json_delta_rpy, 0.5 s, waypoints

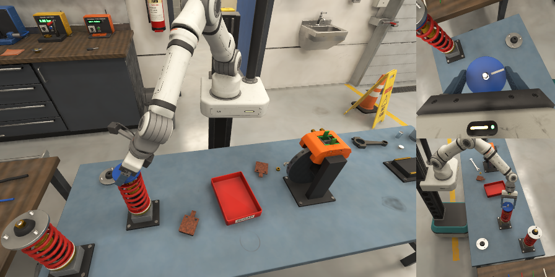R 601 -356 1021, -6 -57 -82, -99 11 0, 81. Base. Camera 1017 -105 1528, -74 1 -67, 1 100 1

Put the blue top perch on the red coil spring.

{"arm": {"position": {"x": -0.6, "y": 0.1, "z": -12.9}, "grip": 0.63}, "base": {"forward": 0.2, "left": 0.0, "turn_left": 0.0}}
